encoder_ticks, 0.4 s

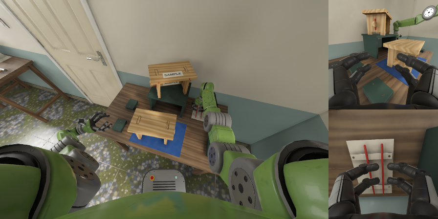R joints 10 30 29 22 150 98 69, 617 -291 56, 0 0 -100, 33 95 0, 16, tips 18 -16 130, 18 16 131, -18 16 131, -18 -16 131. L joints 56 35 13 12 139 -154 32, 466 382 174, 45 -89 0, -89 -45 0, 56, tips 18 36 136, 18 -36 136, -18 -37 147, -18 38 146. Torso joints 779. Base. Camera 101 3 834, 55 -1 -83, -1 -100 0
2163,2395,2380,2297,3757,3160,2833,16,18,-16,130,18,16,131,-18,16,131,-18,-16,131,2686,2445,2192,2189,3634,294,2411,56,18,36,136,18,-36,136,-18,-37,147,-18,38,146,779,0,0,2048

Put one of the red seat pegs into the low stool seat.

2162,2361,2415,2313,3749,3178,2827,16,18,-16,130,18,16,131,-18,16,131,-18,-16,131,2693,2443,2204,2174,3647,274,2418,56,18,35,136,18,-36,136,-18,-38,147,-18,37,147,779,17,-10,2048
